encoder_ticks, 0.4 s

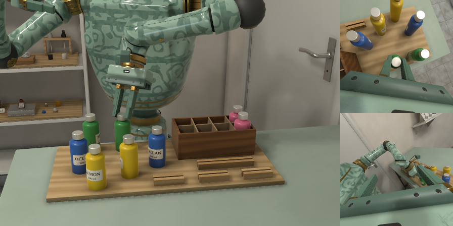R joints 54 30 -12 119 -97 91 -38, 413 -86 1226, -2 98 -18, 98 -2 -19, 110. L joints 104 36 -106 116 -144 83 57, 518 120 964, 48 -6 -88, -12 -99 0, 25. Torso joints 316. Base. Camera 1441 506 1370, -89 -25 -38, -27 96 1
2661,2391,1916,3400,940,3088,1615,110,3228,2457,842,3367,404,2991,2702,25,316,0,0,2048

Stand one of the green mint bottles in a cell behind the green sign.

2661,2391,1916,3400,939,3087,1616,110,3292,2482,874,3387,469,3035,2656,20,316,0,0,2048
